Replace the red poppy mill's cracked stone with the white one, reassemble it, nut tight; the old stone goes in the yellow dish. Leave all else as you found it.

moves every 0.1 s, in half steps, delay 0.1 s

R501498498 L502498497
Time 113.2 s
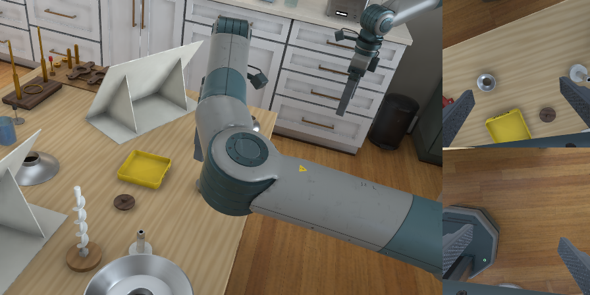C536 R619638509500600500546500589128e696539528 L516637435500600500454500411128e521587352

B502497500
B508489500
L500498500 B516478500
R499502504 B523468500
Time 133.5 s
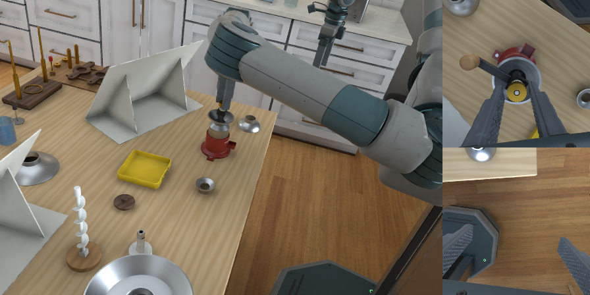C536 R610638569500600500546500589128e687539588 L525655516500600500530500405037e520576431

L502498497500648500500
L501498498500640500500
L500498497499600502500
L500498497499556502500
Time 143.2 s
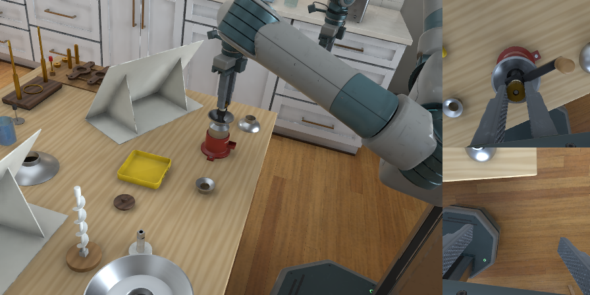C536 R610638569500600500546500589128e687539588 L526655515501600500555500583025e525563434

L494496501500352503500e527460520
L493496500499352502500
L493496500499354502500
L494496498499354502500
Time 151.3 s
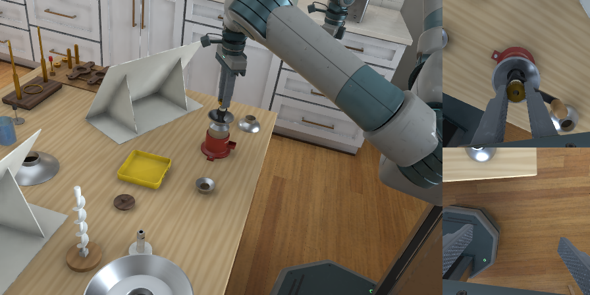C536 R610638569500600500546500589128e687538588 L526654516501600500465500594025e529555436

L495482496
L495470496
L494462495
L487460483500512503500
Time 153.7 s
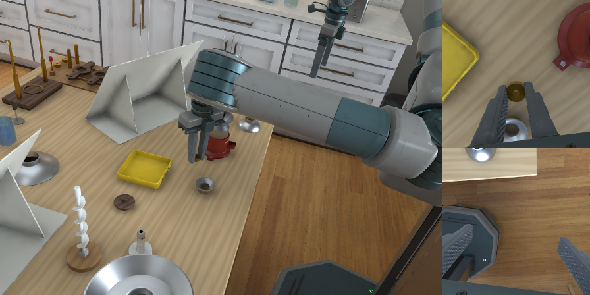C536 R610638569500600500546500589128e687539588 L509689484500600500580500561025e513581408

L501544496e498530513
L501524498
L502516497
L501508498
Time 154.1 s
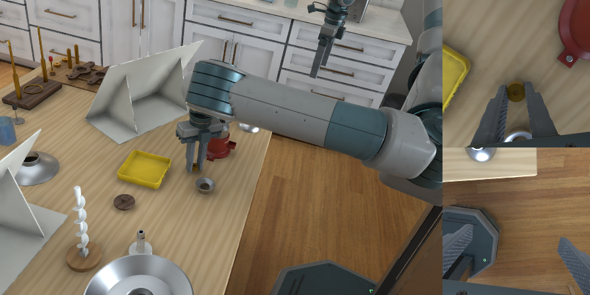C536 R610638569500600500546500589128e687538588 L508698483500600500588500548025e512587410

hold
hold
hold
L501498498500500500517
hold
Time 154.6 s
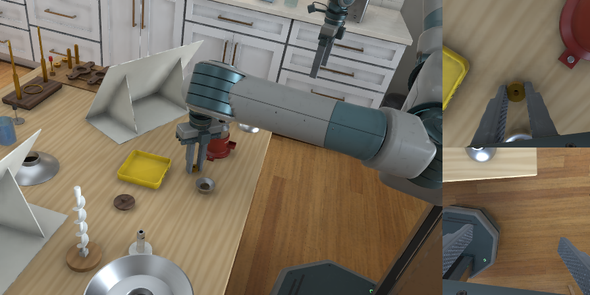C536 R610638569500600500546500589128e687538588 L508699483500600500588500548025e512587410

hold
hold
L502496497
L502480497
L501456498500502500500
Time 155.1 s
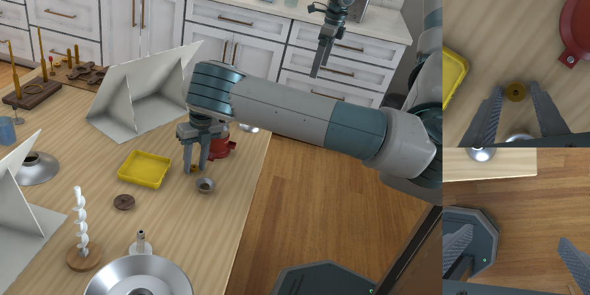C536 R610638569500600500546500589128e687538588 L508699483500600500588500548042e512587410

L502424501502516501500
L505398506500530500500
L511380518500542500500
L517374530500546500500e515436511
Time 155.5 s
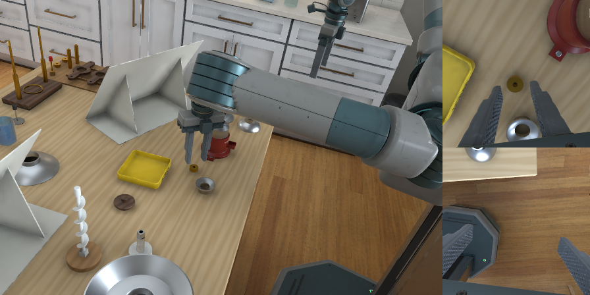C536 R610638569500600500546500589128e687538588 L509686484500600500592500539042e512582408

L526378546500548500500e518440526
L532384558500550500500e520446540
L539392571500550500500e523454557
L545402580498550499500
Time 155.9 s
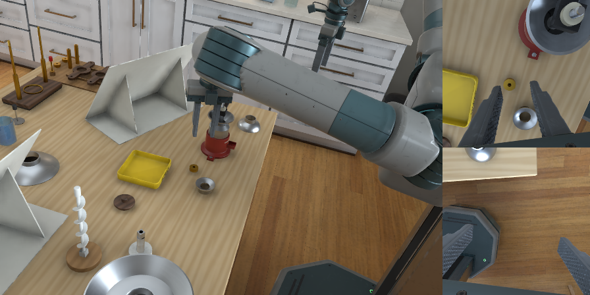C536 R610638569500600500546500589128e687539588 L513667492500600500599500512042e515571411

L551416590498550499500
L553430596500548500500
L550452591500544500500
L543478576500536500500
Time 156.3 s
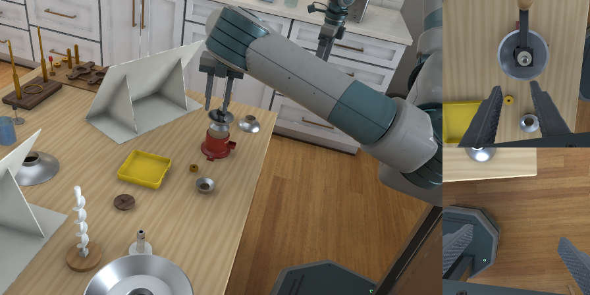C536 R610638569500600500546500589128e687539588 L521653507500600500599500484042e520565423

L528510550500524500500
L515530523
L505538506
L501534498
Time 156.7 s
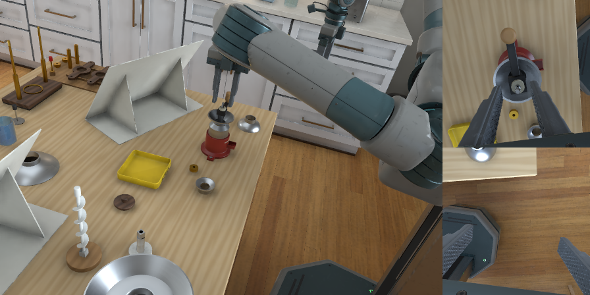C536 R610638569500600500546500589128e687539588 L525655516500600499596500471042e522567433

L501520498
hold
hold
hold
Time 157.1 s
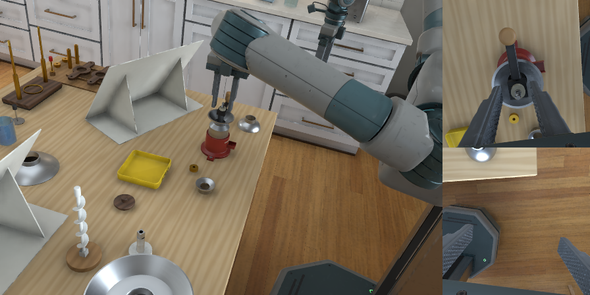C536 R610638569500600500546500589128e687539588 L525658516500600500596500471042e522570433

hold
L501498496501500498460
L501498496501500498460
L501498496500500500463
hold
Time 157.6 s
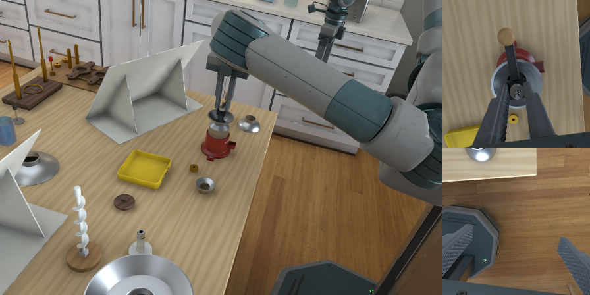C536 R610638569500600500546500589128e687539588 L525658516501600500596499471019e522570433

L498498499
L498488499502500501500
L498472499
L498450499
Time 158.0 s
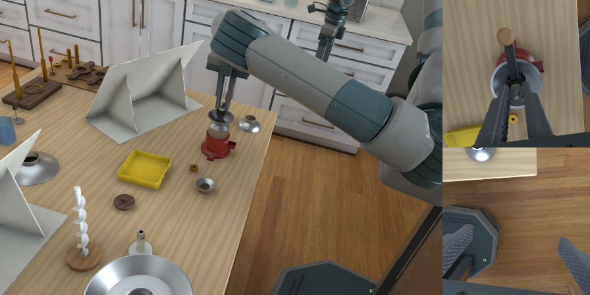C536 R610638569500600500546500589128e687539588 L525658516501600499596499471019e522570433

L497434498e510466497
L494426495e512458494
L487428491
L477446481
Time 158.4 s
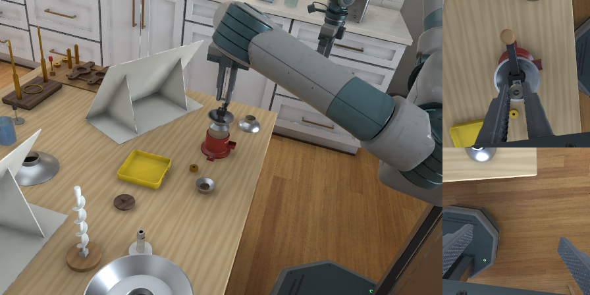C536 R610638569500600500546500589128e687539588 L525649516500600500596500471019e523565432

L466472472
L447506461500498500500
L433540453
L428570449
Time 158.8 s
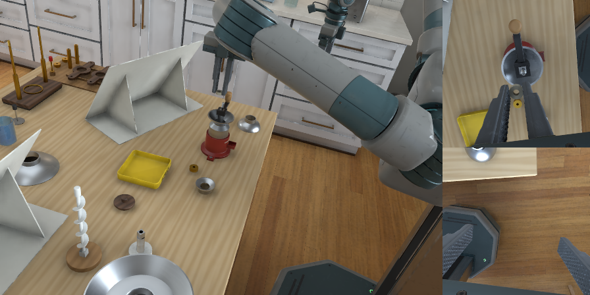C536 R610638569500600500546500589128e687539588 L520643512500600500596500471019e522562428

L430588451500498500500
L434602454
L444608459
L450614463
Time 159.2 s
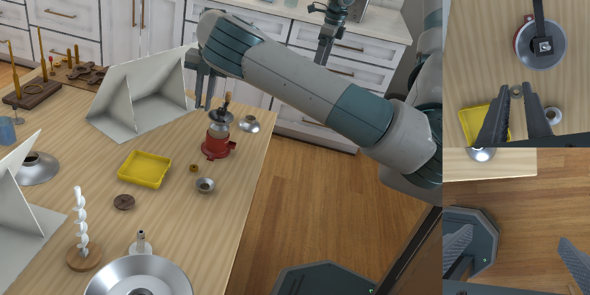C536 R610638569500600500546500589128e687539588 L508656505501600500596499472019e518571422

L458618469e485570494
L466622475500498500500
L473624480
L482620484
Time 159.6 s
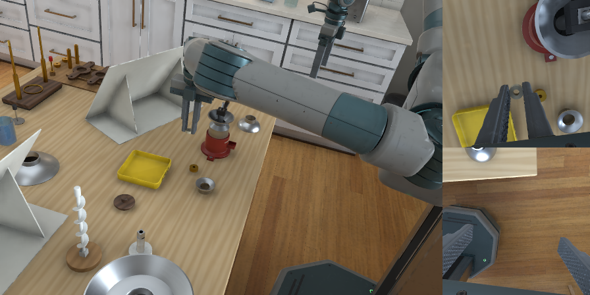C536 R610638569500600500546500589128e687539588 L500676500501600500596499472019e515582420

L488610489
L496580492
L500552497
L501528498
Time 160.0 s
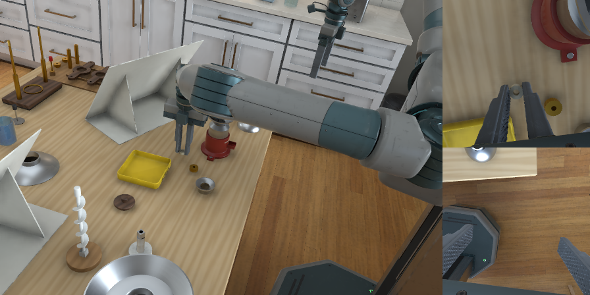C536 R610638569500600500546500589128e687539588 L497695498501600500596499473019e514594421

L501516498
L500508497
hold
hold
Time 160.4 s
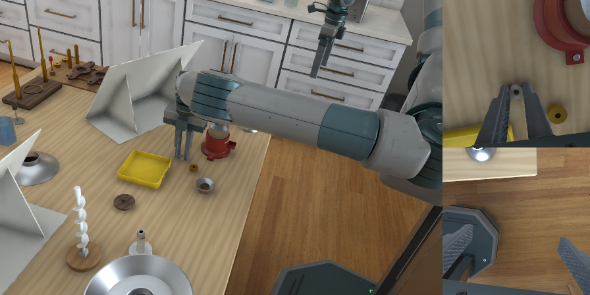C536 R610638569500600500546500589128e687539588 L497699498501600500596499473019e514597422

hold
L501500498500498500529
hold
hold
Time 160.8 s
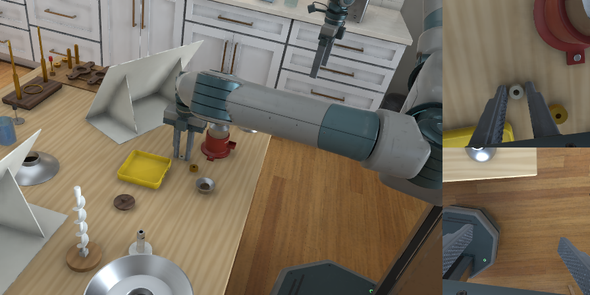C536 R610638569500600500546500589128e687539588 L497699498501600500596499474043e514597421

hold
L502488497
L502474497
L501448498
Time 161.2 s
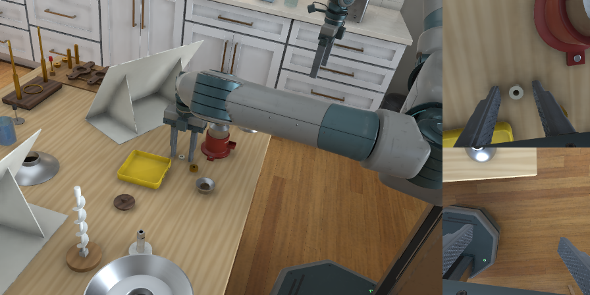C536 R610638569500600500546500589128e687539588 L498698498501600500597499474048e514597422

L504418501e502446494
L511392505e504434495
L520376510e507426498
L531374515e510428503
